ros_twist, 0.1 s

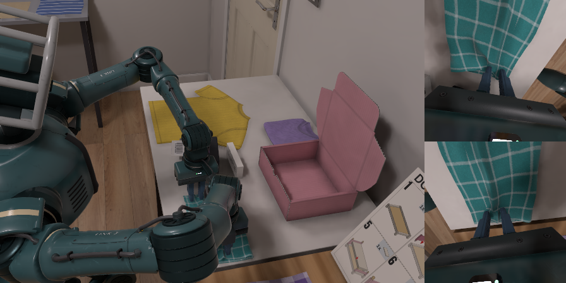R 439 -127 15, 0 -1 -100, 100 8 0, 23. L 417 72 15, 0 0 -100, -100 -9 0, 17. Base. Camera 249 -710 830, 20 76 -61, 97 -23 3

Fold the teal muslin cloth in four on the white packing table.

right_twist: {linear: {x: -0.016, y: -0.004, z: -0.004}, angular: {x: 0.00, y: 0.00, z: 0.00}}
right_gripper: {position: 0.026}
left_twist: {linear: {x: -0.008, y: 0.001, z: -0.001}, angular: {x: 0.01, y: -0.02, z: 0.00}}
left_gripper: {position: 0.019}
cmd_vel: {linear: {x: 0.000, y: 0.000}, angular: {z: 0.00}}
